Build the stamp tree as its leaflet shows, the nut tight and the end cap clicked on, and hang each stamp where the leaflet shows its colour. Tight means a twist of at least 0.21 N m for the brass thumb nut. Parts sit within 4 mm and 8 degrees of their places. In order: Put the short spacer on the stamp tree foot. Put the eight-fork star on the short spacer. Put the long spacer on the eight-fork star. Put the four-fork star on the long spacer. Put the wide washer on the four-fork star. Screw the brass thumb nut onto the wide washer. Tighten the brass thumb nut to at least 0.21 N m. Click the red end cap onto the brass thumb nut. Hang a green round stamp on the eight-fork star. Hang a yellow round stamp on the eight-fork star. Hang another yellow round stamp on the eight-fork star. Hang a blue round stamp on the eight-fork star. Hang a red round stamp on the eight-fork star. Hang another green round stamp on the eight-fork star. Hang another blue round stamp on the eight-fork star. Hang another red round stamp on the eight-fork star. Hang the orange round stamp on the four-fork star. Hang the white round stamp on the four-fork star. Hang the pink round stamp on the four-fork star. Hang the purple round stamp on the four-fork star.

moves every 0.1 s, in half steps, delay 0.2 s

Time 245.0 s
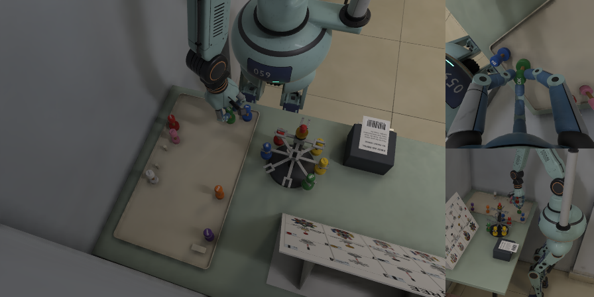C563 R490701380515598513403517483018t500484646i515509646m484509646e498557394

R525494396t500509496m511494494
R526496397
R530496399
R534496399i489493494m510494495
R540496402498498499500
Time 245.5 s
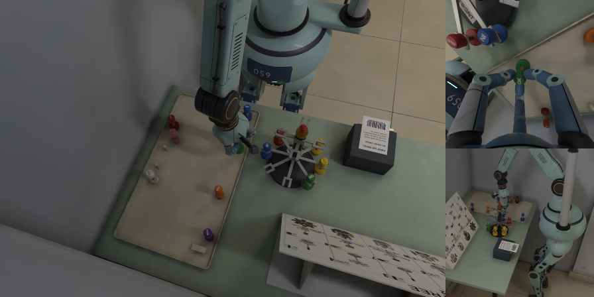C563 R496700352515598514403517483018t500484646i514508646m485509646e505563384

R547496409
R564498420t500507497i491494495m508495496
R580498436t500508496i490493494m510495495
R586494453i489493494m510494495
R586490465t500507497i491494495m508495496
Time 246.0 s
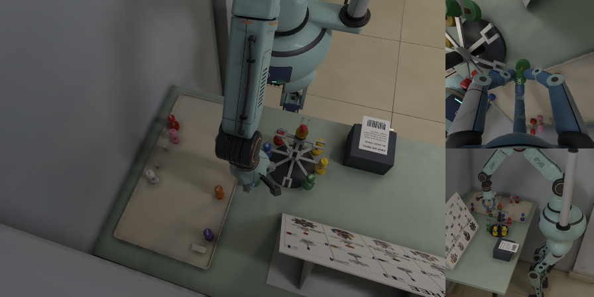C563 R509699327515598514403517482018t500484646i514508646m485509646e513571374

R559502486501500498500t500506498i492495496m507496497
R530516504
R509516508
R501504503498500499500i493495496m507496497
hold
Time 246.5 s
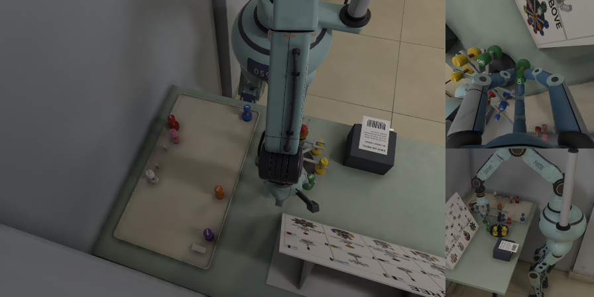C563 R527699319515598514403518482018t500483646i515508646m485509646e522574370

R500500500
hold
hold
hold
R501502505495500504500
R503504511491500507500
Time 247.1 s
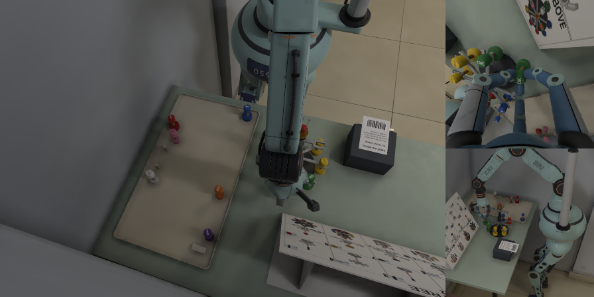C563 R527700320516598514403518482018t500483646i515508646m485509646e522574370

R506502517
R507500520
R507500520499500502500
R507502520
R504502516
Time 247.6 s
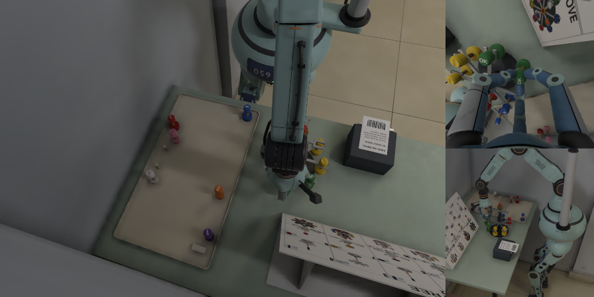C563 R528700323513599510403514481018t500484646i515508646m485509646e523571372

R504500509
R504502505
R504504500
R503506499
R500504500
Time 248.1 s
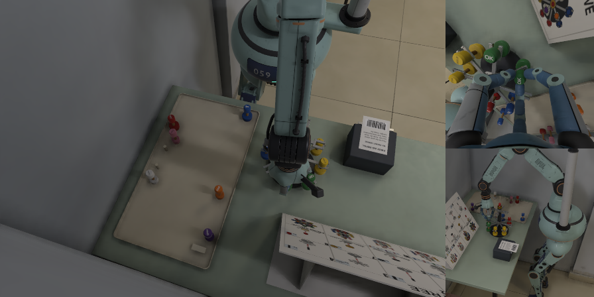C563 R530701326512599510403514481018t500483646i515508646m485509646e524569373

R500502500
R500502500
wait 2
Rt500503498i496497498m504498498
Rt500501500i499500500m501500500
Rt500498500i502501500m498501500
Rt500496500i503502500m496502500
hold
Rm498501500
Ri502501500m501500500
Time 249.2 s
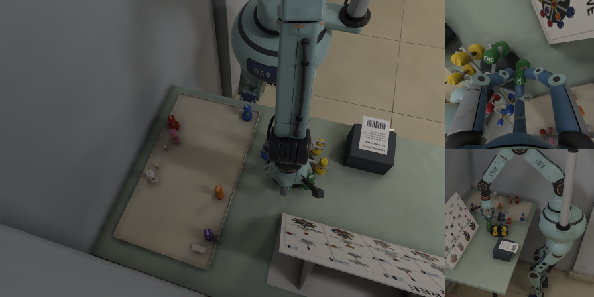C563 R530702326512599510403514481023t500480646i516509646m482511646e524570373

Ri503501500
hold
Rt500499500m499500500
Ri500501501
Rm499500501
hold
R499492497t500499500
R499476495
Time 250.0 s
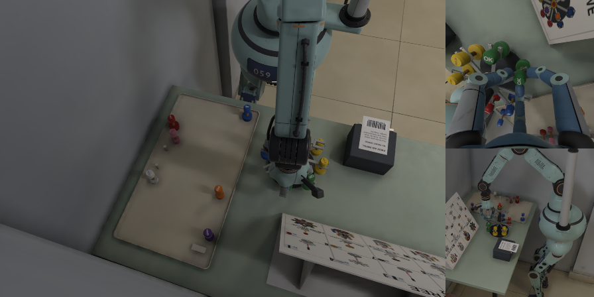C563 R530702326512599510403514481028t500478646i519511647m481511646e524570373

R488460477
R473450451501498498500
R449454456501494498500t500498501i502501500m498501500
R419472491499488497500
R407488531500482496500t500498500
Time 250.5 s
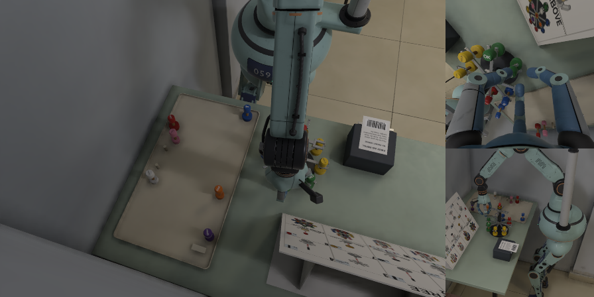C563 R525693319513599510403514480029t500477646i519511647m481511647e523568374

R416498562501480494500
R432504578500482496500
R450510591500482496500
R464512600500482496500
R475512604500482496500
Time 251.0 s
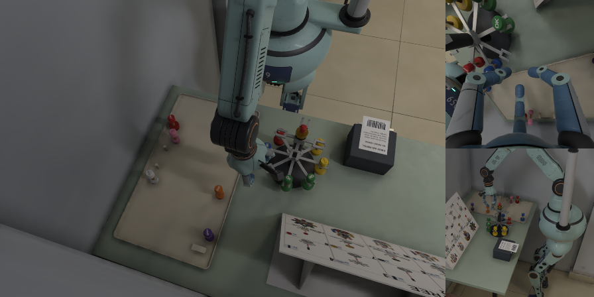C563 R504691333515598512408518465033t500475646i521513647m479512647e512565380

R485512607500482496500
R492512607500482496500
R499510607500484496500
R507508609502484497500
R511508607502482497500
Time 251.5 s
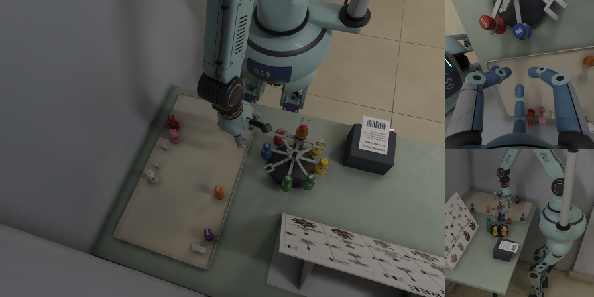C563 R499694362518597514417522449033t500475646i521513647m479512647e507557390

R512508605501482494500
R511512583500486496500
R507520551501492498500
R505520524
hold
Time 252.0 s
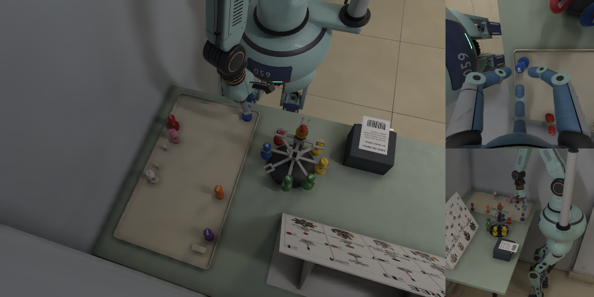C563 R503697388519597516426525438033t500475646i521513647m479512647e505553398

R500502500
hold
hold
hold
hold
hold
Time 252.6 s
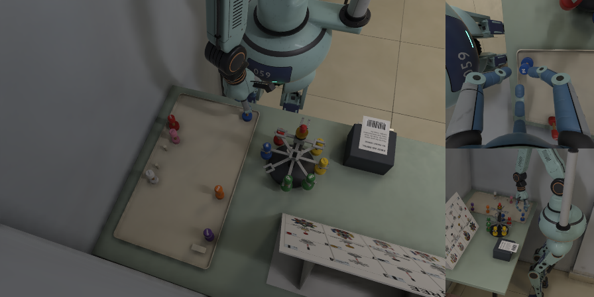C563 R503699390519597517426525438033t500475646i521513647m479512647e503554397

R501512498
R502526497499500497500
R500534496
R499534497
R501526498
R500518500
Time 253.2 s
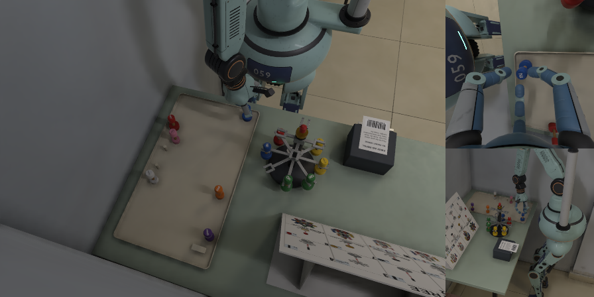C563 R503705389520596517426526438033t500475646i521513647m479512647e500558392

hold
hold
hold
Rt500505500i495497500m505497500
hold
Rt500505500i495497500m505497500
